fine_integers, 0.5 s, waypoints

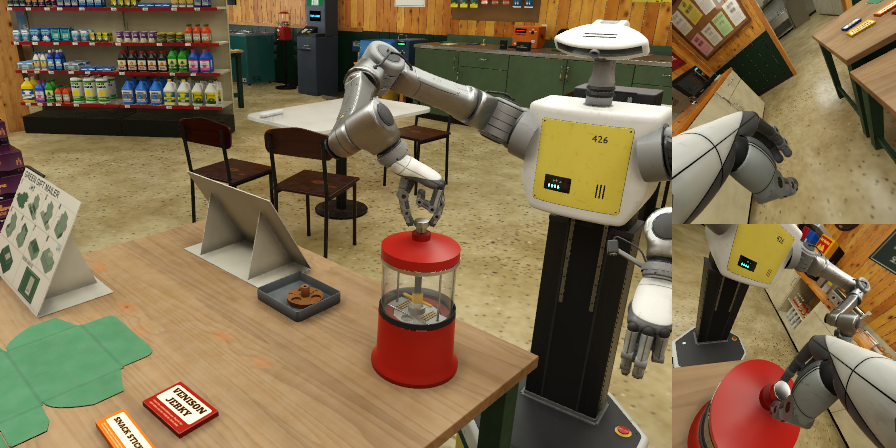R 589 -167 354, 0 1 -100, -58 81 0, 17, tips 15 28 134, 16 74 136, 7 48 68, -11 47 60. L 601 275 204, 0 0 -100, -99 -17 0, 30, tips 15 -27 134, 25 -73 135, 7 -74 135, -11 -44 71. Base. Camera 1569 411 794, -72 -59 -37, -64 77 0
58912,-16747,35441,-9575,29865,76,1735,1484,2779,13391,1571,7444,13557,732,4825,6752,-1071,4714,6005,60058,27499,20367,-23997,20235,39,3000,1471,-2731,13449,2530,-7317,13517,675,-7386,13536,-1079,-4376,7126,0,0,0

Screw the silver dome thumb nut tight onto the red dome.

58771,-16669,35439,-23487,20884,-45,2305,1390,2316,13391,1622,7764,13557,632,4707,7898,-1066,4428,6998,59981,27563,20403,-23997,20237,25,3040,1462,-2657,13382,2581,-7237,13517,674,-7375,13527,-1081,-4375,7135,0,2,1
